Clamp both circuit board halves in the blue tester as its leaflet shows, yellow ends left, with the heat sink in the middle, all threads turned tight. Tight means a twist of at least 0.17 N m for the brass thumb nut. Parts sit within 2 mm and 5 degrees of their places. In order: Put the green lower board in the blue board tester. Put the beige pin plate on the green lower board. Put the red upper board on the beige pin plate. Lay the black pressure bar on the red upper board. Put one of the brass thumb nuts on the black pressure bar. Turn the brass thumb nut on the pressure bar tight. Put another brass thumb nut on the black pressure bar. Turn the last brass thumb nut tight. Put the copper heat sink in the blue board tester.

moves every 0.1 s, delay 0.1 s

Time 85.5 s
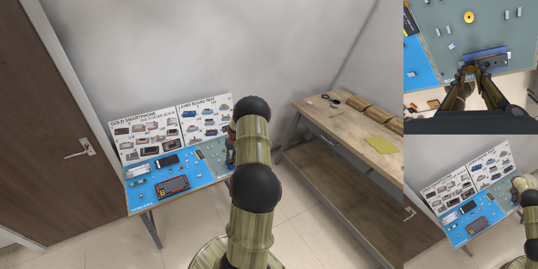C544 R543728434500600499596500526022e535582362

hold
hold
R500498498500500500511
hold
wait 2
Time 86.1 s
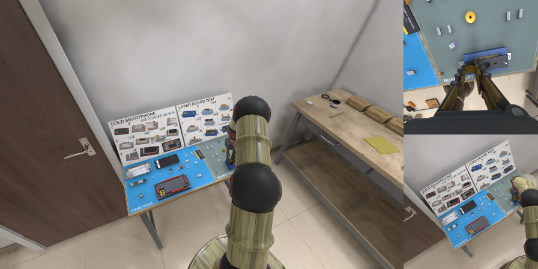C544 R543728434500600499596500527024e535582362

hold
hold
hold
R500493499502499500500
R500485500503497500500
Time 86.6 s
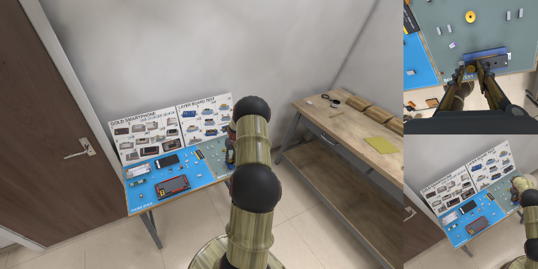C544 R543728434500600500596500527033e535582362

R498481506507490499503
R496484514512481497500
R494491523514472495500
R493498531514466494500
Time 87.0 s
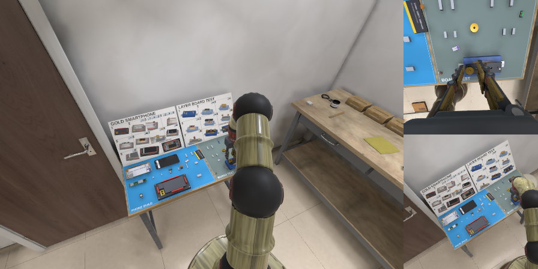C544 R542722440501599514587492548036e533577358

R491504537511464493500
R491509538507464492500
R492511536501463491500
R493512532496463491500
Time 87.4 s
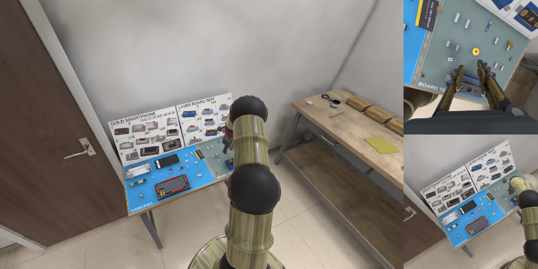C544 R538726455501597524552479583036e532584364

R493513526491464493500
R494513519487464495500
R496511512486469497500
R499509506488478499500
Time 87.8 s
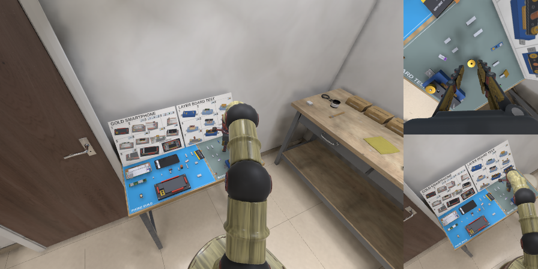C544 R536732463500600508505492600036e531599373

R500505501492488500500
R500502498496495500500
R500499498
hold
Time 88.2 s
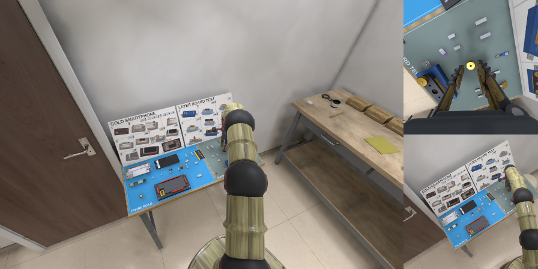C544 R536734464500600500494500600036e531605376

hold
hold
R499501499
R498504499501499500500
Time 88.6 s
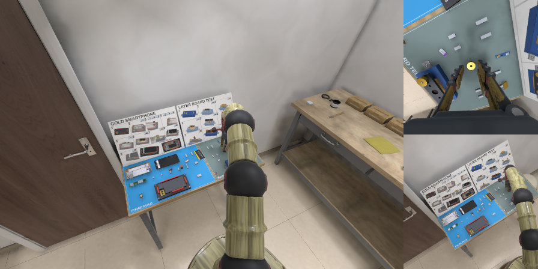C544 R536734464500600500494500600036e531606376

R498508498
R499509498
R500507498
R500503499
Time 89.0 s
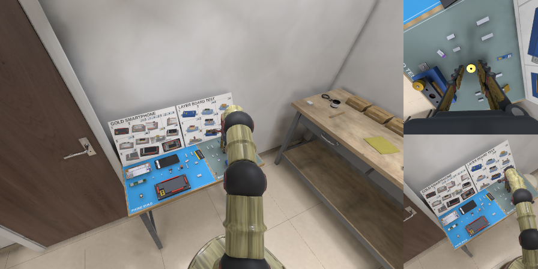C544 R536738464500600500493500600036e531608377

hold
hold
R500498498500500500477
hold
hold
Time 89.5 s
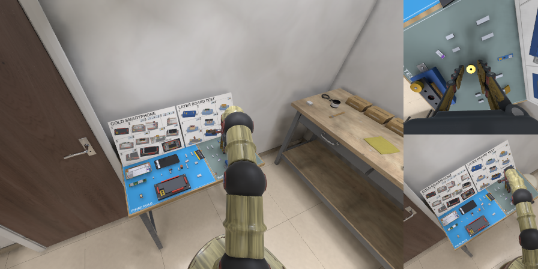C544 R536739464500600500493500600036e531608377

hold
hold
hold
hold
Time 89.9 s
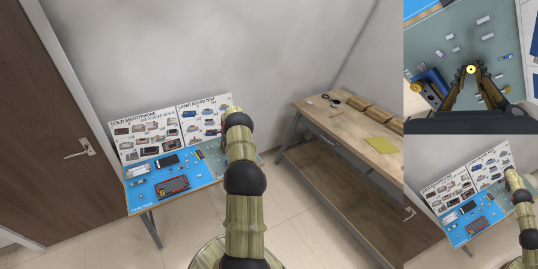C544 R536739464500600500493500600023e531608377

hold
hold
hold
R500489498500499500500
R502481496500496500500
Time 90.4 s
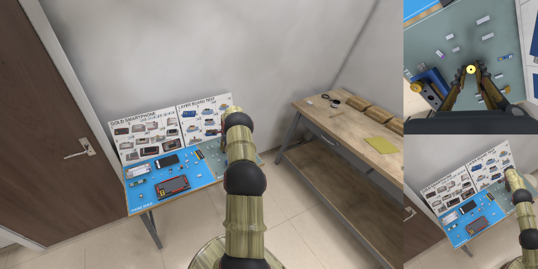C544 R536738464500600500493500600022e531608377

R510474492500487500500
R518474485500478500500
R525475480500470500500
R529476477500466499500
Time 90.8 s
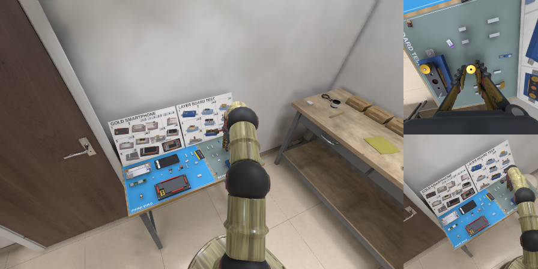C544 R542729459500600501467499594022e534598372

R532481474499464499500
R532483475499464499500
R531487475499464499500
R530490476499464499500
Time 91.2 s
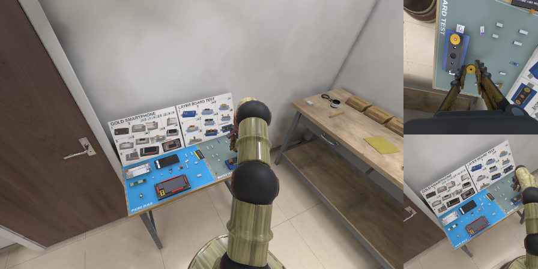C544 R553723451500600501430499571022e539590368

R526493479499464499500
R522497483499466499500
R514501488500473499500
R508504492500481499500
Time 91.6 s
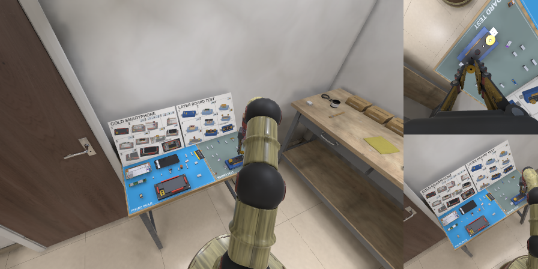C544 R563722444500600500404500527022e545585364

R503504496
R501502497500497500500
R500500498
R500499498
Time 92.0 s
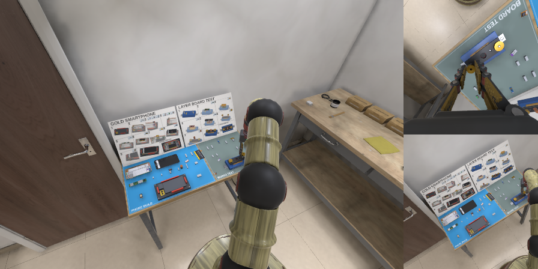C544 R564724443500600500402500519022e546586364

hold
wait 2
R499499499
R498500499
R498501498
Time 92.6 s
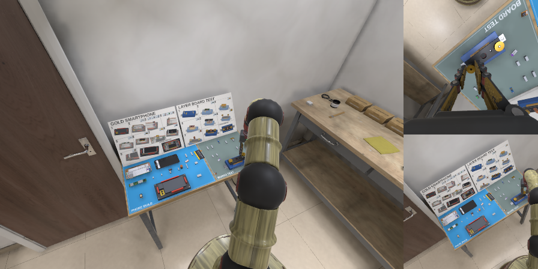C544 R564724443500600500402500519022e545586364

R499501498
R500501498
R500501499
R500503499
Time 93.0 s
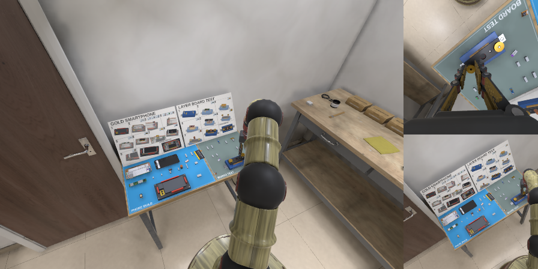C544 R563725443500600501402500519022e545587365

R500504499
R500498499
R500498498
hold
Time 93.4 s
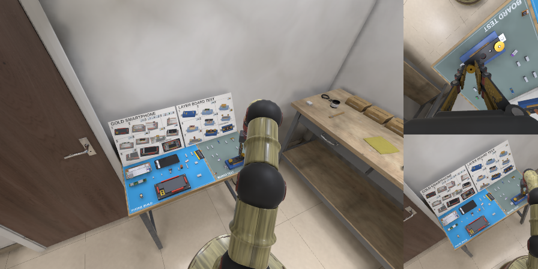C544 R564725443500600500402500519022e545587365

hold
hold
hold
hold
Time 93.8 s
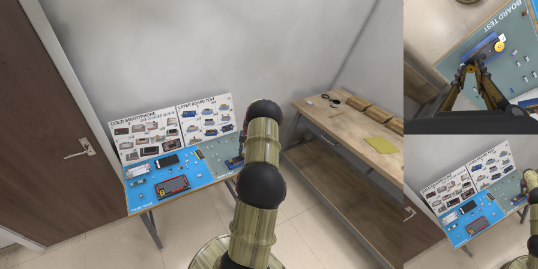C544 R563725443500600501402500519022e545587364

R500497498
hold
R500497497
hold
R499499497
R499500498
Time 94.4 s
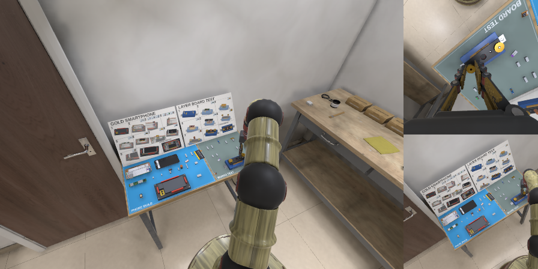C544 R563725442500600501402500519022e545586364

R499501498
R500502499
R500503499
R500498499
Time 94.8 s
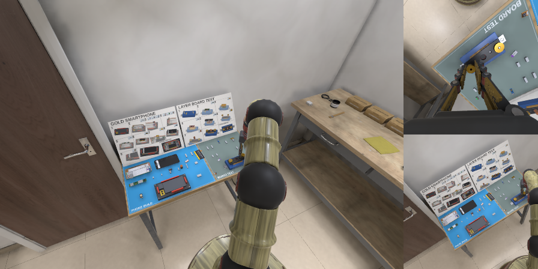C544 R563725443500600501402500519022e545587365

hold
hold
hold
hold
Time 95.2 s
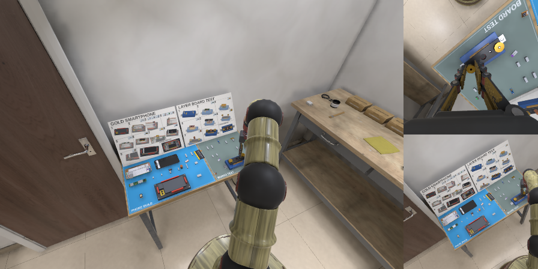C544 R563725443500600501402500519022e545587364

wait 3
R500497498
R499497498
hold
R499499498
R499500499
